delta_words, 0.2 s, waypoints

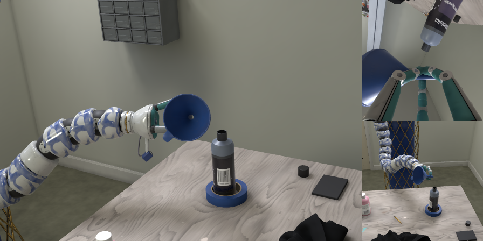R -15 483 1148, 99 -1 -16, 16 -11 98, 10, tips 0 -6 147, 6 4 146, -22 12 147. Camera 703, -3 38 92, 100 8 0

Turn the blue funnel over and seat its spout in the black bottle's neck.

R right 25 up 15 near 11 tipnear 23 tipleft 3 close 10t500507497i493495495m509495496
